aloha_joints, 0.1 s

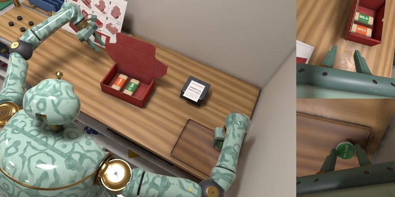R joints 112 78 -87 82 130 -118 22, 518 -550 851, 0 0 -100, 38 -93 0, 47. L joints 120 38 -86 61 158 -104 -26, 666 201 979, 2 -61 -79, -100 -8 3, 44. Torso joints 147. Base. Camera -15 -395 1821, 51 22 -83, 46 -89 5
[2.093, 0.670, -1.501, 1.070, 2.763, -1.812, -0.456, 0.40, 1.962, 1.358, -1.527, 1.426, 2.265, -2.064, 0.380, 0.43, 0.147, 0.000, 0.000, 0.000]

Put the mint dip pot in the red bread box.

[2.093, 0.670, -1.501, 1.071, 2.763, -1.812, -0.456, 0.40, 2.066, 1.331, -1.504, 1.399, 2.387, -2.265, 0.501, 0.41, 0.147, 0.000, 0.000, 0.000]
